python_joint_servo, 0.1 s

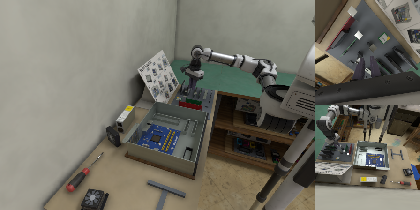R joints 72 97 -79 101 -81 99 -48, 710 -176 120, 1 0 -100, 98 -20 1, 16. Torso joints 557. Base. Camera 228 666 623, 56 -61 -56, -73 -68 0
arm.servo_j([1.252, 1.695, -1.382, 1.763, -1.414, 1.720, -0.840])
arm.gripper.move(0.016)
torso.move(0.557)
base.move(0.000, 0.000, 0.000)

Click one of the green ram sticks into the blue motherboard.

arm.servo_j([1.295, 1.681, -1.382, 1.667, -1.442, 1.741, -1.207])
